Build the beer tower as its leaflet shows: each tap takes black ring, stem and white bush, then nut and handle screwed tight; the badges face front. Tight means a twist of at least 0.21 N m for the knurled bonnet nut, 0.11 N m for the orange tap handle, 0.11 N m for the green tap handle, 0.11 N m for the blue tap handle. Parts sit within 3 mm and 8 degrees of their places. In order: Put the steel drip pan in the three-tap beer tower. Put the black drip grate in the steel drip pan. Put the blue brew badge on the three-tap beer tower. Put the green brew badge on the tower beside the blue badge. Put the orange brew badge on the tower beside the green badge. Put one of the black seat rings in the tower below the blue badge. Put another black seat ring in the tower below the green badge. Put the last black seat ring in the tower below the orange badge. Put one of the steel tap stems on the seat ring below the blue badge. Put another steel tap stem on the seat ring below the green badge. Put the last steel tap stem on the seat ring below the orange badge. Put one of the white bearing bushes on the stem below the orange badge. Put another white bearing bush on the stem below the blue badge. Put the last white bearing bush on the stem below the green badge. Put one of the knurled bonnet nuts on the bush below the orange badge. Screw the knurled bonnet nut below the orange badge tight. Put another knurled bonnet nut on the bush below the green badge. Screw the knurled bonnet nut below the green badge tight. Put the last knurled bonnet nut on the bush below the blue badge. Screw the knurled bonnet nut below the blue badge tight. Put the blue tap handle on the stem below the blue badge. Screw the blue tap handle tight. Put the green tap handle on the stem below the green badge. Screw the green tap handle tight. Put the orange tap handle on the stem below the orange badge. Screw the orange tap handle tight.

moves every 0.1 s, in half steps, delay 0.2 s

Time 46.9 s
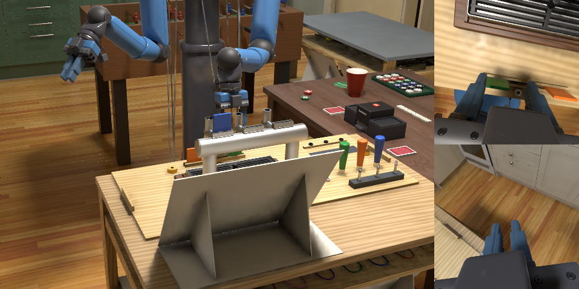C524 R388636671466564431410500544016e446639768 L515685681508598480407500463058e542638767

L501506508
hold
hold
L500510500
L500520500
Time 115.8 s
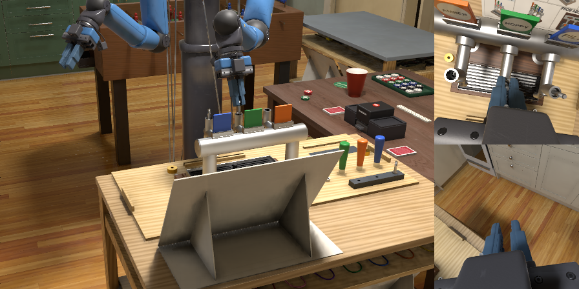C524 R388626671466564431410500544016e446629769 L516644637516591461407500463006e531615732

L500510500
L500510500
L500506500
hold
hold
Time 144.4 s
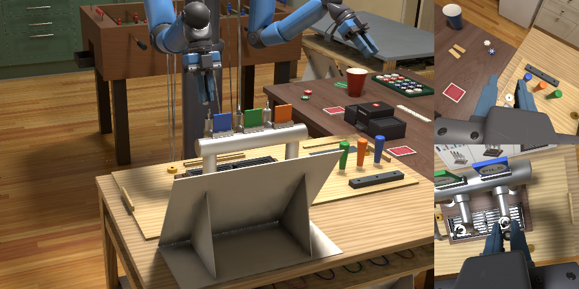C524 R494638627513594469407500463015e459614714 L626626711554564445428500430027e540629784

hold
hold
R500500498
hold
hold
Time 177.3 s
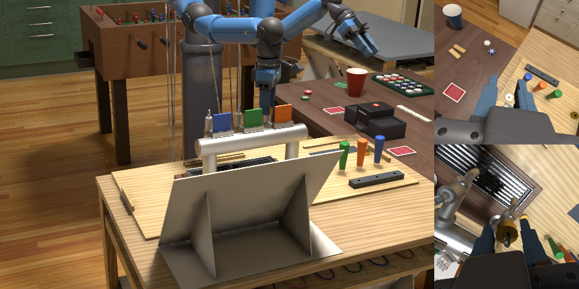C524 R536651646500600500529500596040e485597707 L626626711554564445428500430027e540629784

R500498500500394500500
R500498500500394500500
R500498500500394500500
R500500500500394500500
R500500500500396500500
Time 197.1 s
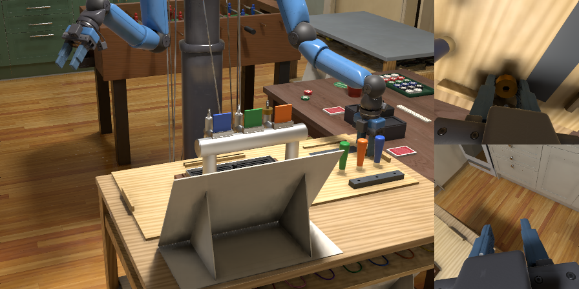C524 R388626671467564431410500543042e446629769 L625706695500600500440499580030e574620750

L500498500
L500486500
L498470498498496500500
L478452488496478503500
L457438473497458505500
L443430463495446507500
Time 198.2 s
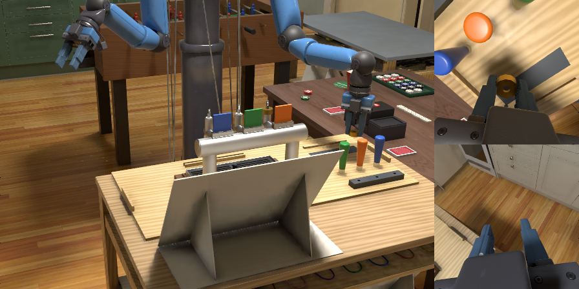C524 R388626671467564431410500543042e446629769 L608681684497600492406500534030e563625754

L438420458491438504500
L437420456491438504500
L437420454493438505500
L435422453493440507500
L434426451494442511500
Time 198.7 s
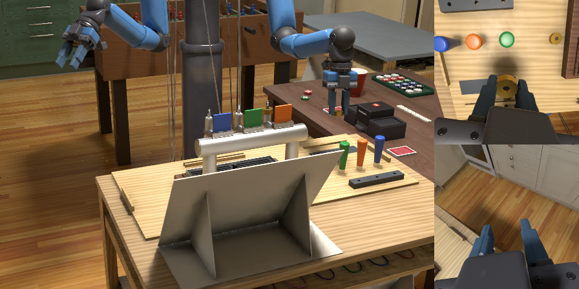C524 R388626671467564431410500543042e446629769 L591659672502598483403497475030e558624751

L434428451493444516500
L432430449489446518500
L430430448487448519500
L427434446487448517500
L425440446489446516500
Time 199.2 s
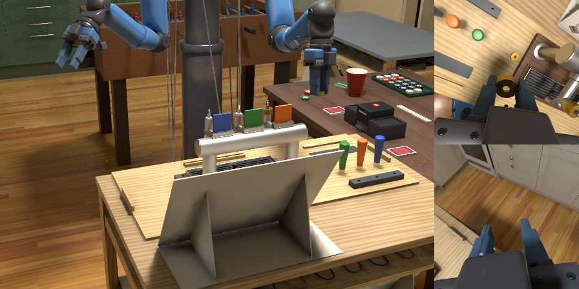C524 R388626671467564431410500543042e446629769 L572639658500597476431483430030e555620739

L418454450492444514500
L410472453499444508500
L406496460507446507500
L403514469514448508500
L402530477520452509500
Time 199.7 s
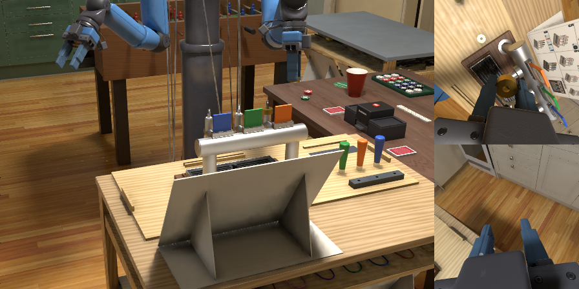C524 R388626671467564431410500543042e446629769 L549627645504596472477473406030e545614727

L405538480524458510500
L414538485522464510500
L427534487516470511500
L445526489512478510500
L462516493509484506500
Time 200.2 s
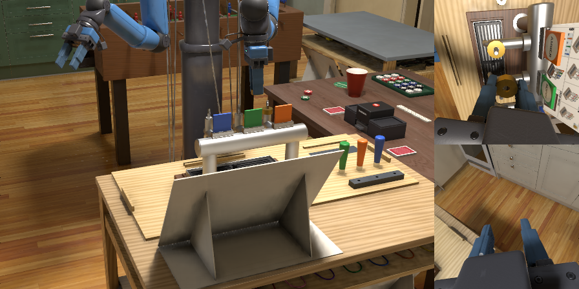C524 R388626671467564431410500543042e446629769 L524636639505600493518492402030e535604716

L475508496505490505500
L487506498503494504500
L496502499
L498500500
hold
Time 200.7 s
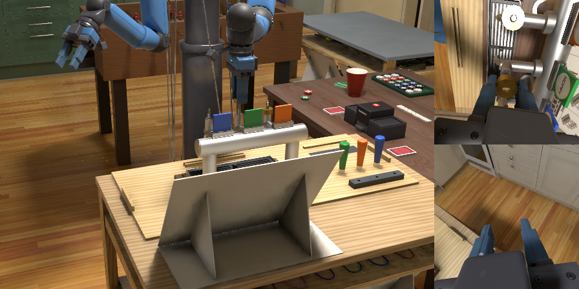C524 R388626671467564431410500543042e446629769 L516640637500600500530500405030e532600713

hold
hold
L500508500
L502516500
L502520500
L500522500
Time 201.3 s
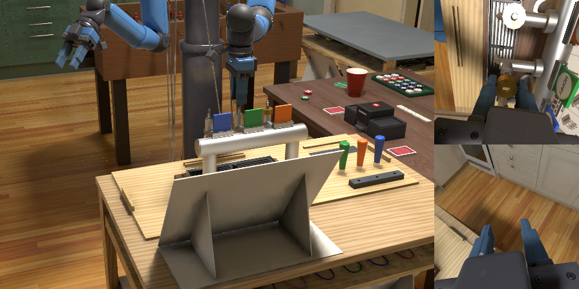C524 R388626671467564431410500543042e446629769 L515641637500600500530500405030e532600713

L500524502
L500522500
L500516500
L500512500
L500510502
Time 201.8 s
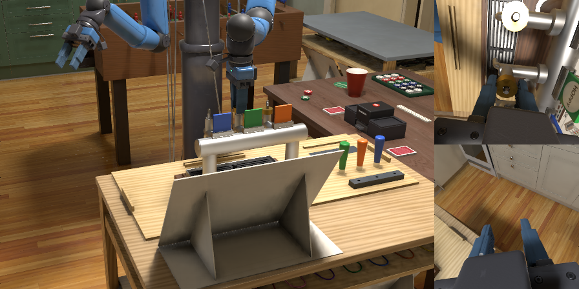C524 R388626671467564431410500543042e446629769 L515648637500600500530500405030e533601714

L500510500
L500506500
hold
hold
L500502500500542500500
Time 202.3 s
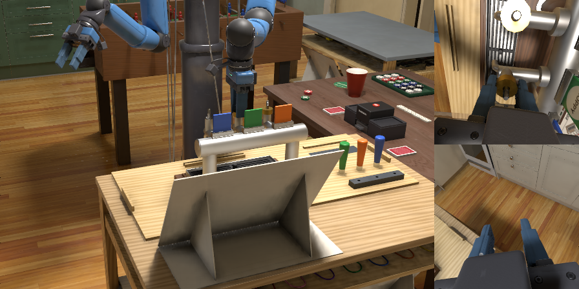C524 R388626671467564431410500543042e446629769 L515650637500600500530500405030e533602714

L500502500500586500500
L500502500500602500500
L498502500500604500500
L498502500500604500500
L498502500500604500500
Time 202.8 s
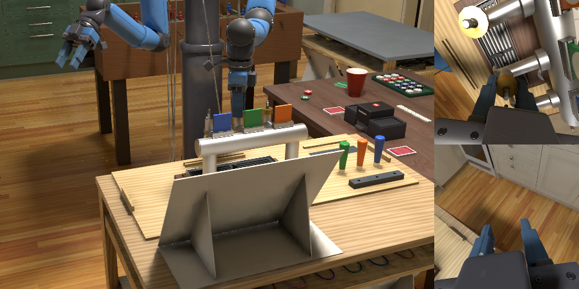C524 R388626671467564431410500543042e446629769 L515650637500600500461500408030e533602715

L498502500500604500500
L498502500500604500500
L498502500500604500500
L498502500500606500500
L498502502500606500500
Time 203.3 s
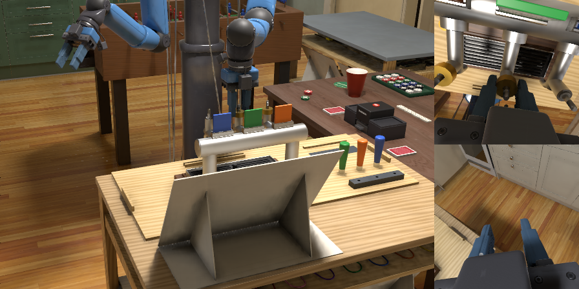C524 R388626671467564431410500543042e446629769 L515650637500600500402500481030e533602714

L498502502500604500500
L498502502500604500500
L498502502500604500500
L498502502500604500500
L498502502500604500500
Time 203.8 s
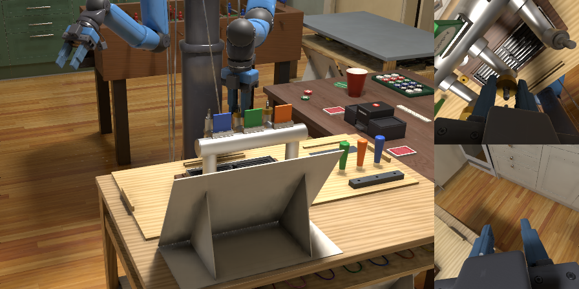C524 R388626671467564431410500543042e446629769 L516650637500600500430500571030e533602714

L498502502500604500500
L498502502500604500500
L498502502500604500500
L498502502500604500500
L498502502500604500500
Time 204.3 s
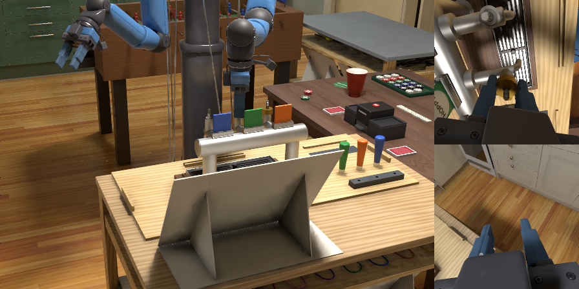C524 R388626671467564431410500543042e446629769 L516650637500600500520500598030e533602714

L498502502500604500500
L498502502500604500500
L500502502500596500500
L501502504500560500500
L501502504500522500500
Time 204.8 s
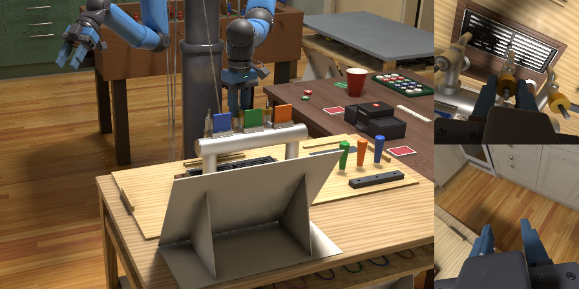C524 R388626671467564431410500543042e446629769 L516650637500600500592500540030e533602714

hold
R500498502
L500498502
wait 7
L500498502500500500510
hold
hold
hold
hold
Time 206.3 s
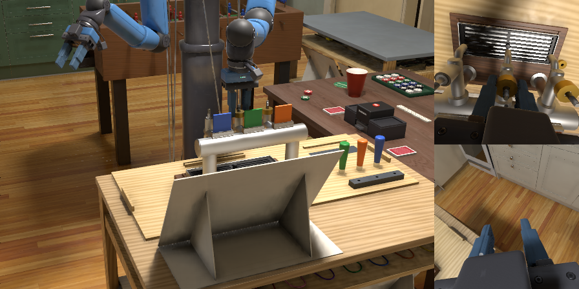C524 R388626671467564431410500543042e446629769 L516650637500600500595500531030e533602715

hold
hold
L500502500500472500500
L498504500500430500500
L498502500500402500500
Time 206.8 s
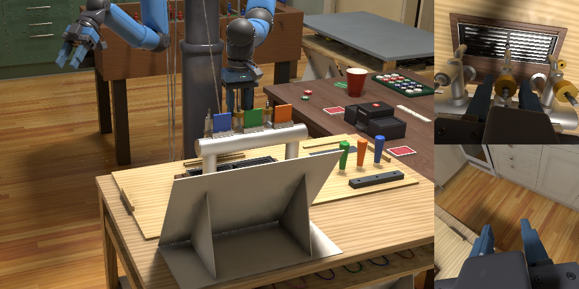C524 R388626671467564431410500543042e446629769 L516650637500600500594500533040e533602715

L500500500500396500500
L500498500500394500500
L500498500500394500500
L500500500500394500500
L500500500500394500500
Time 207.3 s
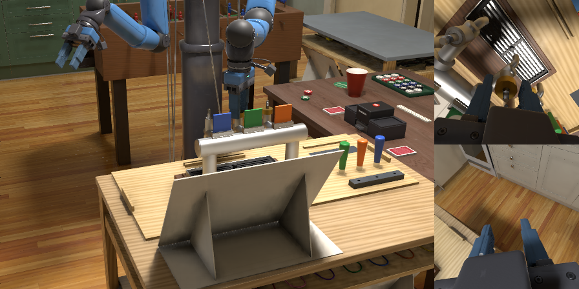C524 R388626671467564431410500543042e446629769 L515650637500600500530500595040e533602714

L500500502500396500500
L500498502500396500500
L500498500500394500500
L500500500500394500500
L500500500500394500500
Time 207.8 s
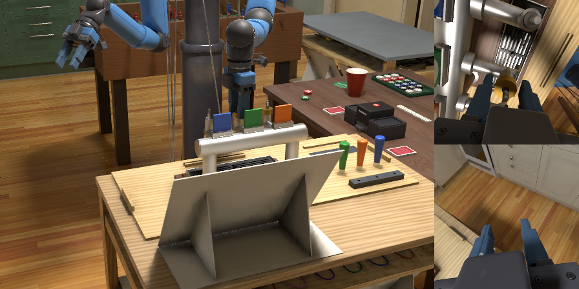C524 R388626671467564431410500543042e446629769 L515650637500600500435500576040e533602714

L500500500500396500500
L500500500500396500500
L500500500500394500500
L500498500500394500500
L500498500500396500500
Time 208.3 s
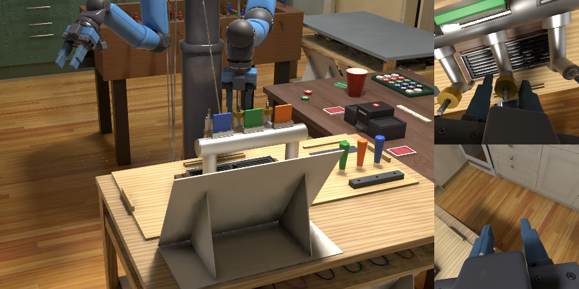C524 R388626671467564431410500543042e446629769 L515650637500600500401500486040e533602714

L500498502500396500500
L500500502500394500500
L500500500500394500500
L500500500500394500500
L500498500500394500500
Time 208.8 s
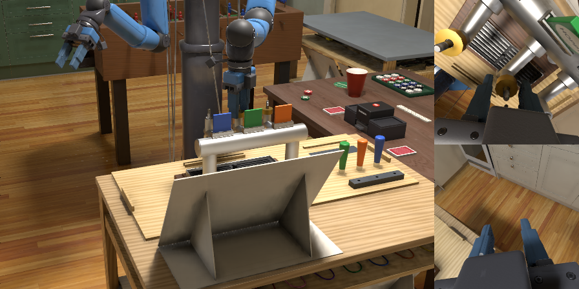C524 R388626671467564431410500543042e446629769 L515650637500600500459500409040e533602714

L500500500500394500500
L500500500498394500500
L500500500500396500500
L500500502500424500500
L500498502500466500500
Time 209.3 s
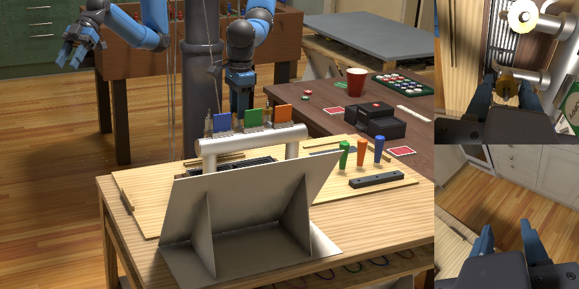C524 R388626671467564431410500543042e446629769 L515650637500600500555500417040e533602714

hold
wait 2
L500500500
L500500500500500500460
hold
hold
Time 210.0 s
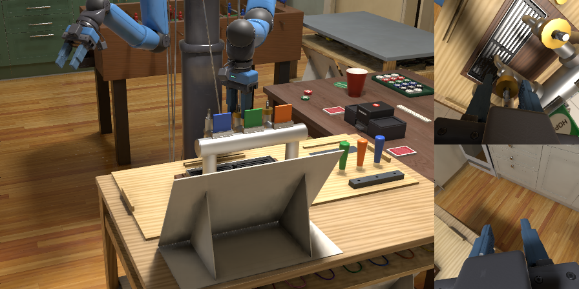C524 R388626671467564431410500543042e446629769 L515650637500600500574500433040e533602715

hold
hold
hold
L498500502500510500500
L498500502500548500500
L498500502500588500500
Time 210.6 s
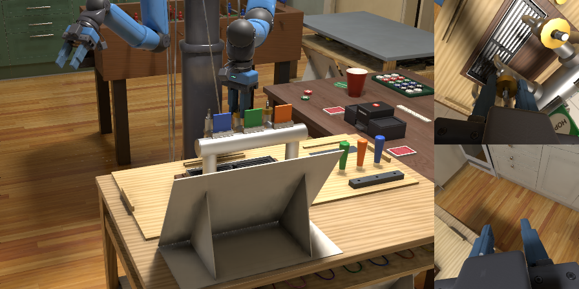C524 R388626671467564431410500543042e446629769 L515650637500600500572500431030e533602715

L498500502500604500500
L498500502500606500500
L498500502500606500500
L498500502500606500500
L498500502500606500500
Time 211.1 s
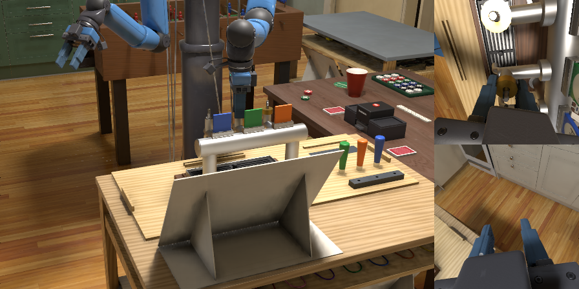C524 R388626671467564431410500543042e446629769 L515650637500600500478500402030e533602715

L498500502500606500500
L498500502500608500500
L498500502500608500500
L498500502500606500500
L498500502500606500500
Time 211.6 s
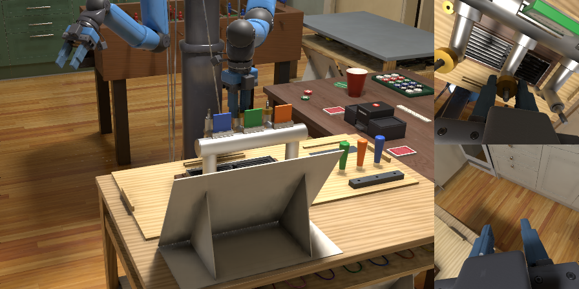C524 R388626671467564431410500543042e446629769 L515650637500600500410500457030e533602714

L498500502500606500500
L498500502500606500500
L498500502500606500500
L498500502500606500500
L498500502500606500500
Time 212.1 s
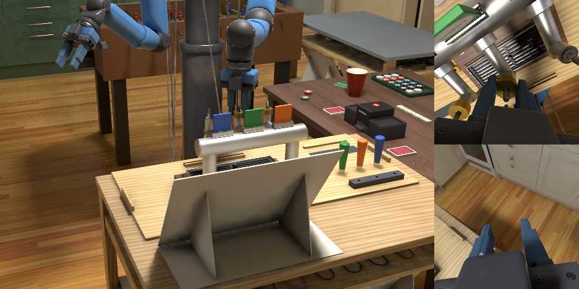C524 R388626671467564431410500543042e446629769 L515650637500600500415500553030e533602715

L498500502500606500500
L498500502500608500500
L498500502500608500500
L498500502500606500500
L498500502500606500500
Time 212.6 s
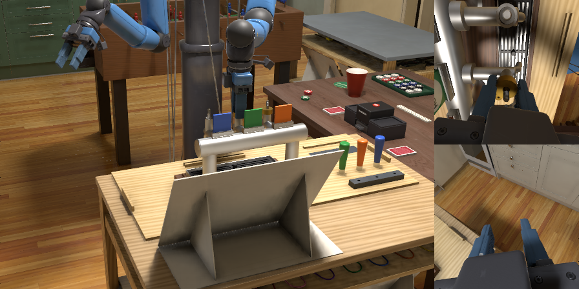C524 R388626671467564431410500543042e446629769 L515650637500600500500500600030e533602715

L498500502500606500500
L498500502500606500500
L498500502500606500500
L498500502500596500500
L498500502500558500500
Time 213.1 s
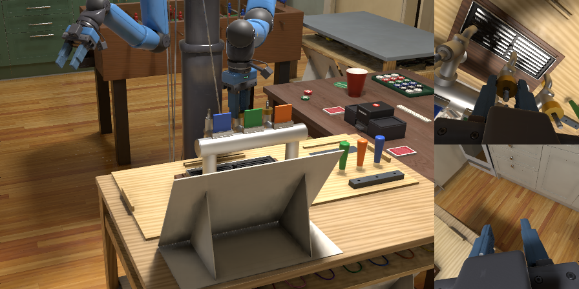C524 R388626671467564431410500543042e446629769 L515651637500600500589500546030e533602715

hold
hold
L498500502500500500510
hold
hold
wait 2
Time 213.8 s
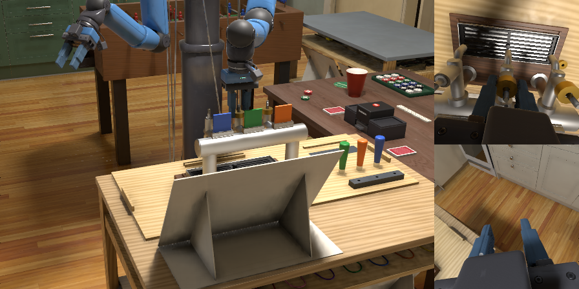C524 R388626671467564431410500543042e446629769 L515651637500600500595500530030e533602715

hold
hold
L502500500500472500500
L502500500500428500500
L500498500500402500500
